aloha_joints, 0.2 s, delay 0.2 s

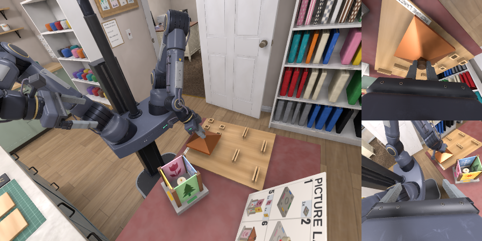R joints -9 -15 -25 102 20 104 96, 256 -240 402, -10 74 -66, 94 -15 -31, 110. L joints -23 39 6 122 -74 49 133, 411 122 90, 32 32 -89, -69 72 1, 23. Torso joints 579. Base. Camera 815 -277 663, -63 45 -63, 69 70 -18
[-0.406, 0.687, 0.098, 2.130, -1.285, 0.863, 2.328, 0.21, -0.154, -0.258, -0.429, 1.788, 0.349, 1.808, 1.683, 1.00, 0.579, 0.000, 0.000, 0.000]

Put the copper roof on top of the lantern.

[-0.431, 0.503, 0.206, 2.040, -1.066, 1.004, 1.986, 0.00, -0.154, -0.256, -0.430, 1.787, 0.350, 1.807, 1.682, 1.00, 0.579, 0.000, 0.000, 0.000]
